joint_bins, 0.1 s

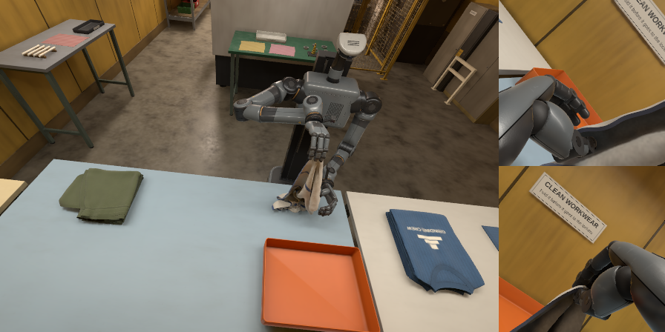R joints 62 58 -45 127 19 -75 70, 616 -75 396, 64 8 -76, 75 10 65, 0, tips 17 43 121, 24 56 124, 6 56 124, -13 50 121. L joints 7 -1 -27 89 -76 -24 167, 646 1 147, 74 -67 1, -67 -74 0, 27, tips 17 -25 124, 25 -68 125, 6 -68 125, -15 -70 121. Torso joints 608. Base. Camera 1234 -260 959, -67 -7 -74, -19 98 8

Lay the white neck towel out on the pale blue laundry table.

128 128 128 128 128 128 128 0 128 128 128 128 128 128 128 128 128 128 128 128 128 128 128 128 128 128 128 47 128 127 128 128 129 128 128 129 128 128 129 128 128 128 128 128
